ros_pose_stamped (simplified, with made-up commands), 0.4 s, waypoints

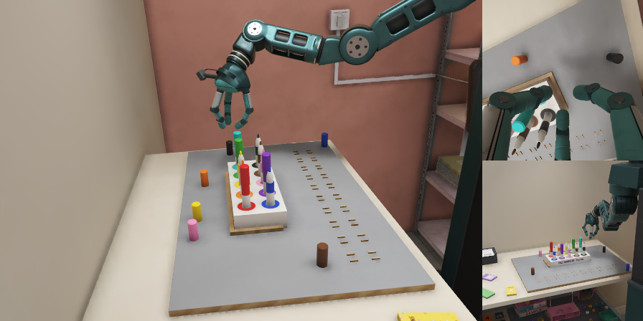R 614 -319 159, 14 -1 -99, -94 -33 -13, 32, tips 0 -24 152, 21 12 152, -21 12 152. Camera 947 638 498, -32 -85 -41, -93 38 -6
pose: {position: {x: 0.6142, y: -0.3187, z: 0.1591}, orientation: {x: -0.813, y: 0.578, z: -0.060, w: 0.034}}
gripper: {position: 0.0319}
thumb: {thumb_x: 0.0000, thumb_y: -0.0241, thumb_z: 0.1523}
index: {index_x: 0.0213, index_y: 0.0123, index_z: 0.1522}
middle: {middle_x: -0.0208, middle_y: 0.0120, middle_z: 0.1521}

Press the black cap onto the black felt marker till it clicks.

pose: {position: {x: 0.5835, y: -0.4202, z: 0.0891}, orientation: {x: -0.661, y: 0.729, z: -0.175, w: 0.030}}
gripper: {position: 0.0321}
thumb: {thumb_x: 0.0000, thumb_y: -0.0245, thumb_z: 0.1521}
index: {index_x: 0.0210, index_y: 0.0124, index_z: 0.1523}
middle: {middle_x: -0.0214, middle_y: 0.0122, middle_z: 0.1520}
